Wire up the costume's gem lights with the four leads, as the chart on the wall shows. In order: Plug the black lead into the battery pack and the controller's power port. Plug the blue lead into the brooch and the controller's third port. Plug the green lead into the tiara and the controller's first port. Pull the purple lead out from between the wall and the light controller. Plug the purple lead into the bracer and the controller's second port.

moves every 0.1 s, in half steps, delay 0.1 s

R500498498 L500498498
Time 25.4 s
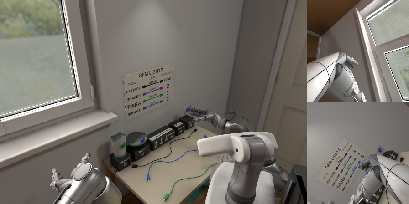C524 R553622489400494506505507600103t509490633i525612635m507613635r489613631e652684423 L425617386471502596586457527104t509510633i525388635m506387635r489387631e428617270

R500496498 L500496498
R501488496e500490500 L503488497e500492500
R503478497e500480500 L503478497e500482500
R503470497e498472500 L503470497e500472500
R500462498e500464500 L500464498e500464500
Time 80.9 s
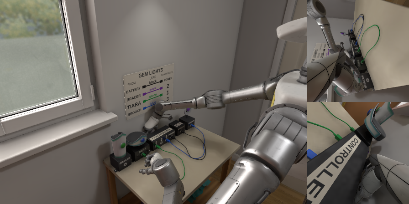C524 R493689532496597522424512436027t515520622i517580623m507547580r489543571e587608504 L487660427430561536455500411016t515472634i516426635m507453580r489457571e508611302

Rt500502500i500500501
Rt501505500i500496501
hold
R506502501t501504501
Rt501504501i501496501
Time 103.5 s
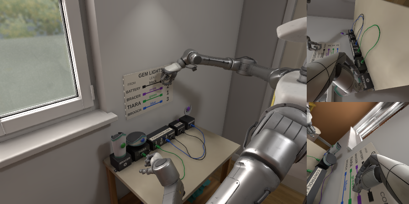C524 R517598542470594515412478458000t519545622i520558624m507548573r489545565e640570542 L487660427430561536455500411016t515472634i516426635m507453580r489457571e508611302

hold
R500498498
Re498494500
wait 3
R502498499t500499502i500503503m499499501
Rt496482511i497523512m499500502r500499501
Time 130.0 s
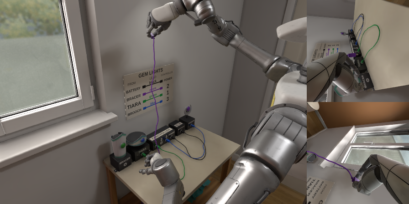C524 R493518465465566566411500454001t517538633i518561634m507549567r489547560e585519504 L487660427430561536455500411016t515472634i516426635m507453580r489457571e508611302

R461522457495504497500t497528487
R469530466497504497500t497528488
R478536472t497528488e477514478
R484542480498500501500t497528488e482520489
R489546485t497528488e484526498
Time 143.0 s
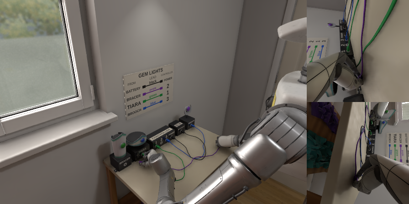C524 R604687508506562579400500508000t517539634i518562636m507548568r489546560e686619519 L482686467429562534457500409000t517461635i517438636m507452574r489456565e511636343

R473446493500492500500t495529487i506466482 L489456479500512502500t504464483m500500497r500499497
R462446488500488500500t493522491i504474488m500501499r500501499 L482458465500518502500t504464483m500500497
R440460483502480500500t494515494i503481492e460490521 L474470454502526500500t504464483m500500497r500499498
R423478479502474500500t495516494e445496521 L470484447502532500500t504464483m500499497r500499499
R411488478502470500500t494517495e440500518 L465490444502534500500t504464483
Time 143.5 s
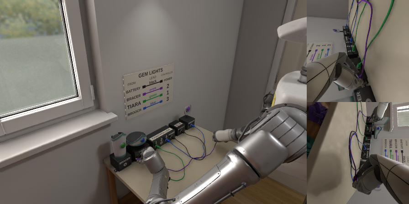C524 R592675506496561579400500495001t516537634i519561636m507549567r489547559e678616524 L478677459435561545443500418000t517461635i517438636m507452569r489454560e500621332

R407494477500468500500t495519493i502481492r500500501e438500516 L464492446502532500500t504464483
R405498476500468502500t496524491i503478490e435498515 L464492454502530500500t504464483
R404498478500468502500t496527489i503475488 L466496469500526502500t504464483
R404496478500468502500t497530488i506471486 L469498492500518502500t504464483
R404496478500468500500t497533485i506468483 L475502510500510500500t504464483
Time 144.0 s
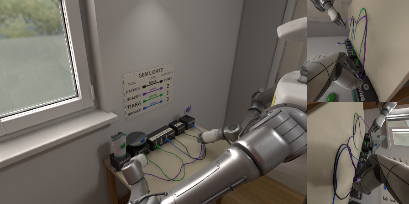C524 R565674500473560575406500467001t516537634i518560636m507549567r489547560e661616527 L469676449448559561424499436000t517461635i517438636m507451568r489454560e493607328

R404498478500468500500t498536483i506465481e429486513 L487502511t504464483
R404498478500468502500t497536483e427482511 Lt504464483
R404496478500466502500t497535484e430482507 Lt504464483
R408496481500468502500t497535484e433482504 Lt504464483
R416500489500472500500t497535483 Lt504464483
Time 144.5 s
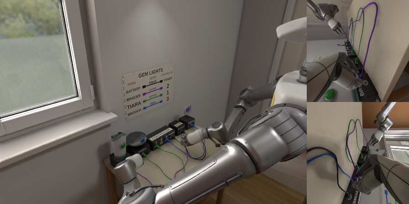C524 R537674495452559565420500441001t516538634i518560636m507549567r489547560e642612530 L466676451450559563422500438000t517461635i517438636m507451568r489454560e492607330

R428502501500476500500t496535483 L502498500t504464483
R445506515500482500500t496535483 Lt504464483
R458510527498486501500t496535484 Lt504464483
R469510532498490501500t495534484 Lt504464483
R479508528500494500500t495535483 Lt504464483
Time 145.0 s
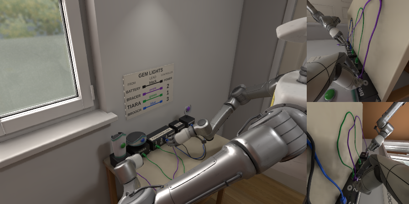C524 R520676498441559556431500427001t517538634i518561636m507549567r489547560e635611529 L466676451450559563422500438000t517461635i517438636m507451568r489454560e492607330

R488504516t494531486i505468483 Lt504464483
R497500505t493523491i503476489r500500499 Lt504464483
Rt494517494i502482493 Lt504464483
Rt494517494 Lt504464483
Rt495517494i501482493 Lt504464483
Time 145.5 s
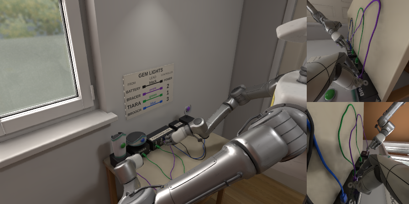C524 R518677500440559555433500426002t516537634i517561636m507549567r489547559e634611529 L466676451450559563422500438000t517461635i517438636m507451568r489454560e492607330

Rt495518494r500500501 Lt504464483
Rt495518494 L502500500t504464483
Rt495518494 L504500501t504464483
Rt495518494 Lt504464483
Rt495518494 Lt504464483
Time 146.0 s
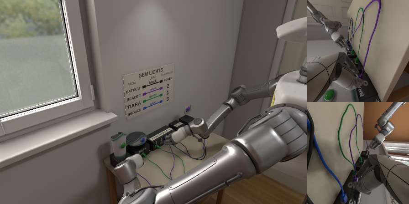C524 R518677500440559555432500426002t516537634i517561636m507549567r489547560e634611529 L466676451450559563422500438000t517461635i517438636m507451568r489454560e493607330

Rt495518494 Lt504464483
Rt495518494 Lt504464483
R500508500t495518494 L500506500t504464483
R497522503498500500500t495518494 L497520503500498500500t504464483
R494526507t495518494 L496528507t504464483
R494522507498500500500t495518494 L496524509498498500500t504464483
R494514509t495518494e489506493 L494514507498498500500t504464483
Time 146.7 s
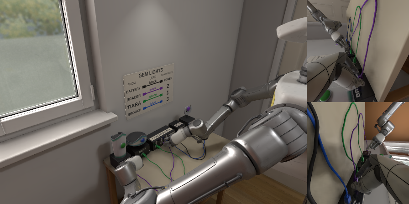C524 R516681501441559554432500426002t516537634i517561636m507549567r489547560e634615527 L465681452449560562422500437000t517461635i517438636m507451568r489454560e494610333

R494504509t495518494e488498497 L492504506t504464483
R492498508t495518494e490500498 L494498509t504464483
R492498508t495518494e492502498 L494496509t504464483
R494498509t495518494e492502498 L492496508t504464483
R491498512500502500500t495522492i504479491e493502496 L489498512t504464483
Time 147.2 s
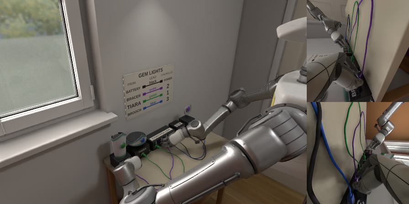C524 R515683503441560554433500426002t516537634i517561636m507549567r489547560e633615527 L463682454449560562423500437000t517461634i517438636m507451568r489454560e493611336

R488500516t496525490i505475489 L486500515t504464483
R485500519t496529488i505472487 L484500517t504464483
R487500517t497532486i505470485 L484500515t504465483
Rt497534484i506466482 Lt504465483i507536481
R493502513t497535483i506464480 L489500510t504465483
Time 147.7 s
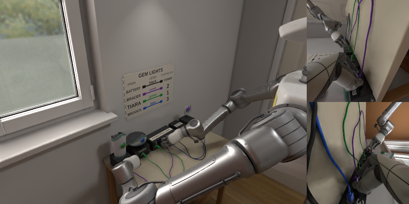C524 R513682505441560554432500427001t517538634i518561636m507549567r489547560e632615526 L462682455449560562423500437000t517460634i517438636m507451568r489454560e493610338

Rt497534484 Lt504465484
Rt496533484 Lt504466484
R495502511t497524491i503474488 L490502508t502476490i504527488
R497500505t499507498i501492498 L495500505t501493498i501508498
R500500502t500499500i499500500 L500500500t500501500i499500500
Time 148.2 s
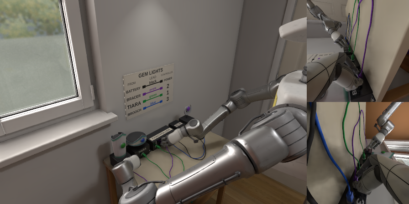C524 R513682505441560554432499427001t517539633i519561636m507549567r489547560e632615526 L462682455449560562423500437000t517460634i518437636m507451568r489454560e493610338

R502500500i499500500 L502500500i499500500
R502500500t500499500i500500499 L502500500t500501500
R504498499i500500499 L504498499i500500499
R505494497t499497500i500503499 L505492495t500503500i500498499
R508480494t499492500i499508499m500500502r500498503 L508478492t499507500i499494499m500500502r500501504
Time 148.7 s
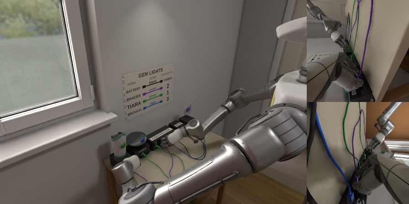C524 R513683505441560555432500427004t516536634i518564636m507549567r489547560e632615526 L462682456449560562423500436004t516463634i517435636m507451568r489454560e493610337

R513464489t498490500i498511499m500497505r500499505 L514462487t498510500i499490499m500502508r500501506
R524454477t499494501i499507500m500498508r500499506 L524454477t499507500i499494499m500501505r500501506
R537450466i499501500m500500506r500499506 L533452465t500500499i500501500m500503505r500501505
R554448456t500497500i500502500m499500507r500499505 L542448447t500501500i500501500m500502504r500502505
R567450453t499494500i500506500m500500502r500498504e521464522 L548448432t499504500i500496500
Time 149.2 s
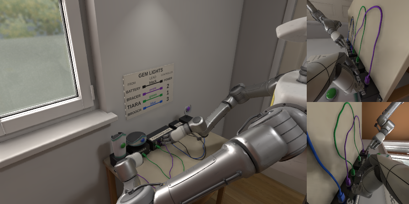C524 R519672499441560554432500427017t515527634i517574635m507548575r489545568e635606532 L467672449449560561423499436013t515470634i516428635m507454575r489456568e492602325

R576452451t499491500i500509500m500500502 L550452424t499508500i500492500m500500502
R578456453t498490500i499510500m500500502 L546458423t499510500i500490500m500499502
R575460457t498489500i499510500 L543460426t498511500i500490500m499498503
R567466461t498489500i500511500m500500502e527486509 L539464433t498511500i500489500
R551474469 L529474450t498511500i500490500m500499501
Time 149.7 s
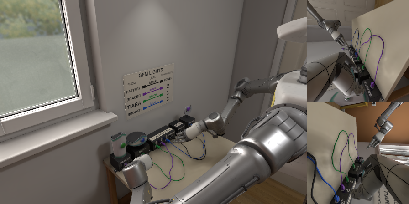C524 R539660486441560554432500427038t512513634i516588635m507547580r489543571e644600535 L479660429449560561423499436033t513483634i516415635m507453580r489457571e499592303

R534484480t499497500 L518484467t499507500i500493500
R516494492 L510492486
hold
hold
R502498500
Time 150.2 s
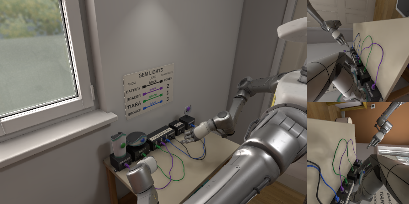C524 R544658482441560554432500427046t512508634i516594635m507547580r489543571e645600536 L482657423449560562423500436047t512492634i516406635m507453580r489457571e501590299

L502498499
hold
hold
hold
hold
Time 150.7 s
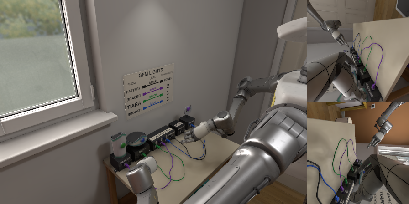C524 R544658482441560555432500427046t512508634i516594635m507547580r489543571e645600536 L482657423449560562423500436047t512492634i516406635m507453580r489457571e501590299

hold
hold
hold
hold
hold
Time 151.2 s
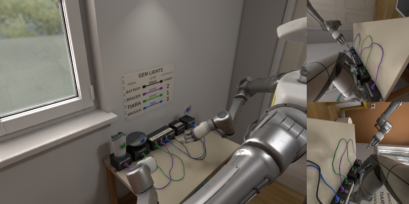C524 R544658482441560555432500427046t512508634i516594635m507547580r489543571e645600536 L482657423449560562423500436047t512492634i516406635m507453580r489457571e501590299

done
